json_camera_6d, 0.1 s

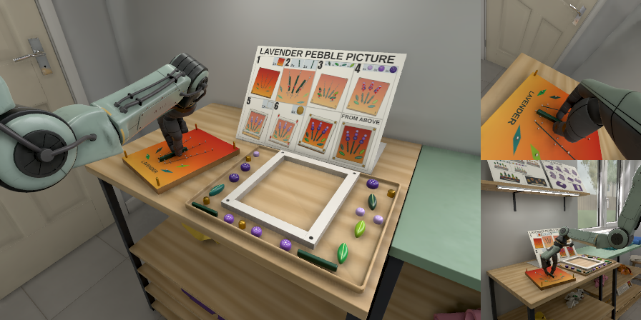R -186 -32 794, 6 85 52, -58 -40 71, 0, tips 19 43 148, 22 70 149, 8 54 78, -14 51 69. Base. Camera 416, -6 -85 -52
{"arm": {"position": [-0.186, -0.032, 0.794], "rotation": [-0.815, 0.344, -0.467, -0.577, -0.398, 0.713], "gripper": 0.000, "thumb": [0.019, 0.043, 0.148], "index": [0.022, 0.070, 0.149], "middle": [0.008, 0.054, 0.078], "ring": [-0.014, 0.051, 0.069]}, "base": [0.000, 0.000, 0.000]}

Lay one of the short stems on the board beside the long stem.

{"arm": {"position": [-0.186, -0.032, 0.794], "rotation": [-0.816, 0.345, -0.464, -0.575, -0.399, 0.714], "gripper": 0.007, "thumb": [0.019, 0.037, 0.148], "index": [0.021, 0.076, 0.149], "middle": [0.008, 0.052, 0.082], "ring": [-0.014, 0.049, 0.074]}, "base": [0.000, 0.000, 0.000]}
